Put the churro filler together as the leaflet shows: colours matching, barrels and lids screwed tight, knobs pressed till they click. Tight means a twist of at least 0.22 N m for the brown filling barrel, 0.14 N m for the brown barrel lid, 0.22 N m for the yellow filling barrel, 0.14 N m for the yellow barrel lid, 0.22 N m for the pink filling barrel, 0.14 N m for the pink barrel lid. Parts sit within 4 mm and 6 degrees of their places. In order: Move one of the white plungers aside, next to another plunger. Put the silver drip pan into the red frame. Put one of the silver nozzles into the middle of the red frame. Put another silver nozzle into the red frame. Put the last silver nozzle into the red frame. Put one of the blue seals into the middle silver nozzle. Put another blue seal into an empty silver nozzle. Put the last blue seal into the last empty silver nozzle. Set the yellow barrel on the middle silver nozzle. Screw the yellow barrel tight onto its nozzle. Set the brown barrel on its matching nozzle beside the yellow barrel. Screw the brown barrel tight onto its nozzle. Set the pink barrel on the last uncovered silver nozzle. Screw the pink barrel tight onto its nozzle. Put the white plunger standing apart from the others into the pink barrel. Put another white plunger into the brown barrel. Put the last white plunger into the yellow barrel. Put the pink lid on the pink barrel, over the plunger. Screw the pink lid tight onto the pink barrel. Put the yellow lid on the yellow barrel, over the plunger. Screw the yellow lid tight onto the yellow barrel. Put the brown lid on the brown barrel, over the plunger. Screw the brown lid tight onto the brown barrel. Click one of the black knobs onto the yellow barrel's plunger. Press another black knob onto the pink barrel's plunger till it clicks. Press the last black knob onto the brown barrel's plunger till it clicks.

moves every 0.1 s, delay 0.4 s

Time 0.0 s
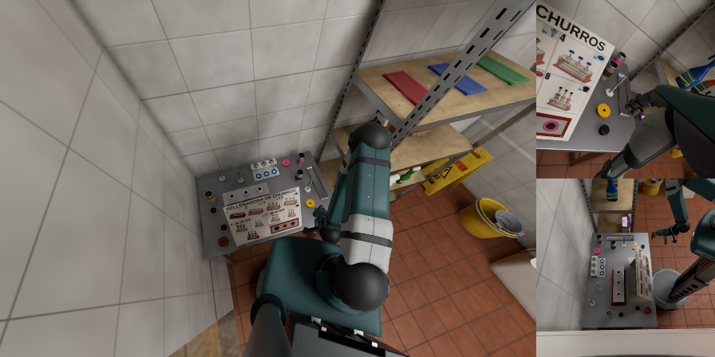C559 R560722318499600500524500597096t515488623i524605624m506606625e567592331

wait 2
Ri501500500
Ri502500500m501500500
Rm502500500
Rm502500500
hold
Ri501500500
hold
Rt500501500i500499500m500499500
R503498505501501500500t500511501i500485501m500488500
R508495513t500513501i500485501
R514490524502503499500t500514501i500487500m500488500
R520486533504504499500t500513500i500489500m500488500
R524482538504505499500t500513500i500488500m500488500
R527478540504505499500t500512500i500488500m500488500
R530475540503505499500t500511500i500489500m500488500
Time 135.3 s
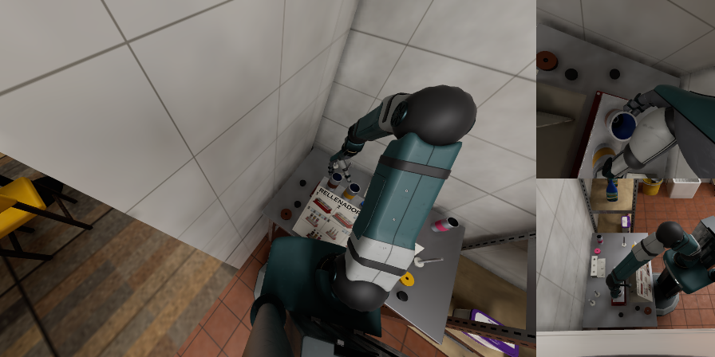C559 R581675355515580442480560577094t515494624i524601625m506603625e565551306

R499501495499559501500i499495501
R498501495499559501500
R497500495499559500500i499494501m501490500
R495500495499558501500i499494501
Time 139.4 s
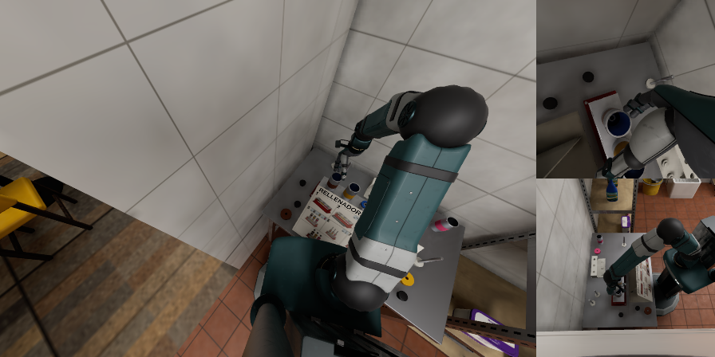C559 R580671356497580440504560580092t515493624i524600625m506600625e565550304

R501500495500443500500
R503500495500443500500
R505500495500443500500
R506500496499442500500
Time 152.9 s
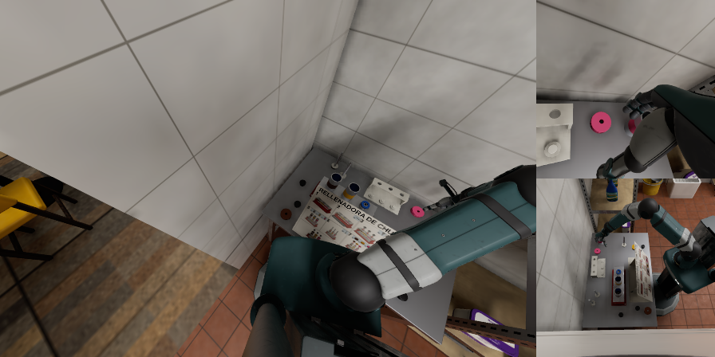C559 R691692321484598507596514524085t515497624i524597625m506597625e617574281

R533511488498497493500
R524508492498498495500
R513504496499498497500
R504501498
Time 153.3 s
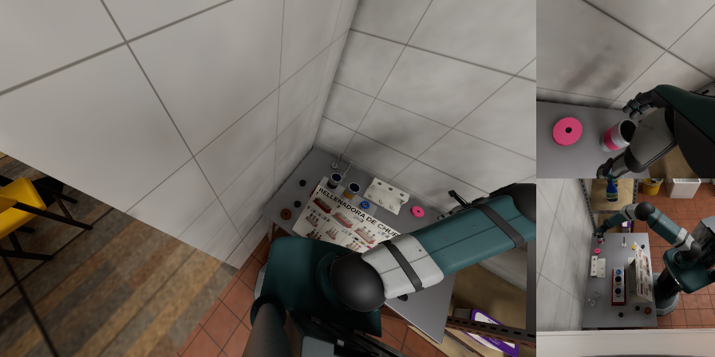C559 R708697315494600502596505529085t515497624i524597625m506597625e624587279

R500500499500500499500
hold
R500501500
R500506501
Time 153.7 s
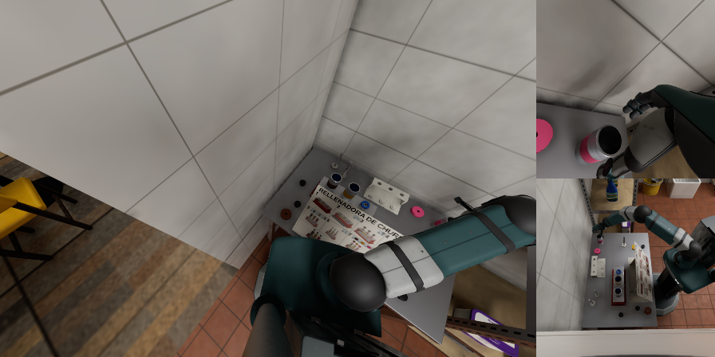C559 R717701312499600500595501532085t515497624i524597625m506597625e626592277

R500512500
R499518500
R499521500
R500519500
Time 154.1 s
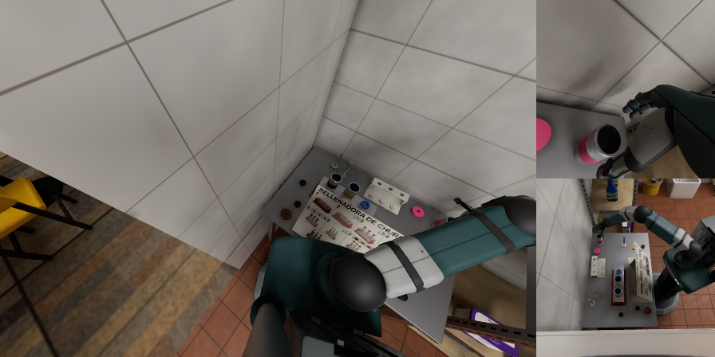C559 R717701312500600500595500532085t515497624i524597625m506597625e626592277

R500516500
R500509500
hold
hold
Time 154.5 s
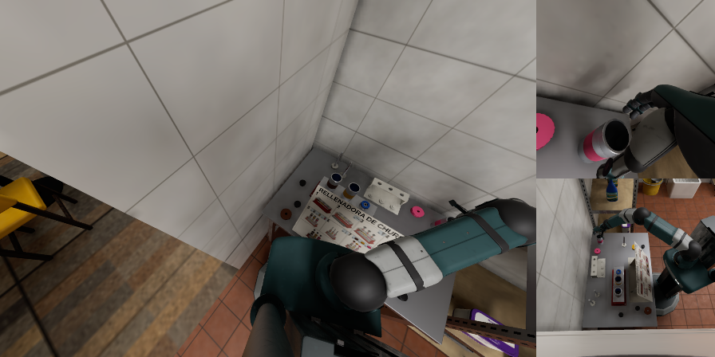C559 R717707312500600500595500532085t515497624i524597625m506597625e627597278

hold
Rt500505500i500493500m500495500
hold
Rt500505500i500493500m500495500
Rt500505500i500493500m500495500
